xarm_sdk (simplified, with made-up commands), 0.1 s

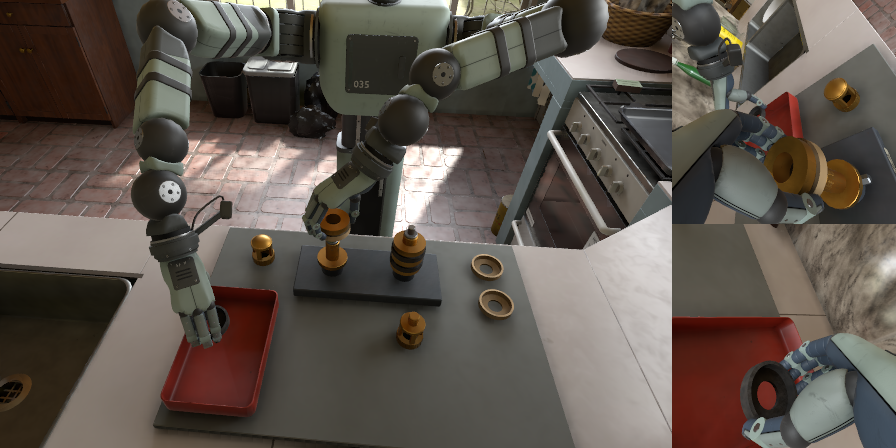R 658 -243 74, 0 0 -100, 87 48 0, 51, tips 14 8 105, 17 72 105, 3 71 105, -10 66 102. L 500 -67 145, 0 0 -100, -43 90 0, 51, tips 13 -9 104, 18 -73 105, 3 -73 106, -11 -67 102. Base. Camera 994 -29 610, -73 -5 -69, -8 100 1
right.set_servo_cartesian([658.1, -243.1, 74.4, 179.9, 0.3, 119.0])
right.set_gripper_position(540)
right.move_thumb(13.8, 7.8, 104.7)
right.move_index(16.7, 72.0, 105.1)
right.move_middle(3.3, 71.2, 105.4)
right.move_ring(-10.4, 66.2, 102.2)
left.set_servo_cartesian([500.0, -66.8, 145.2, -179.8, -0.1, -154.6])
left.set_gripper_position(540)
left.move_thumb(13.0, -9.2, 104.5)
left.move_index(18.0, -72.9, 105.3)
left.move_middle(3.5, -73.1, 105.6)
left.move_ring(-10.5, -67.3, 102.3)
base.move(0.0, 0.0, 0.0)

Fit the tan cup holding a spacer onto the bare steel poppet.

right.set_servo_cartesian([658.0, -243.2, 74.4, 179.9, 0.4, 119.0])
right.set_gripper_position(387)
right.move_thumb(12.8, 24.8, 102.7)
right.move_index(16.8, 61.2, 104.4)
right.move_middle(3.5, 64.9, 104.6)
right.move_ring(-10.4, 66.9, 102.2)
left.set_servo_cartesian([500.0, -67.4, 141.5, -179.7, -0.1, -154.6])
left.set_gripper_position(387)
left.move_thumb(13.3, -26.5, 101.7)
left.move_index(17.8, -62.9, 105.4)
left.move_middle(3.4, -66.9, 105.2)
left.move_ring(-10.5, -66.9, 102.2)
base.move(0.0, 0.1, 0.0)
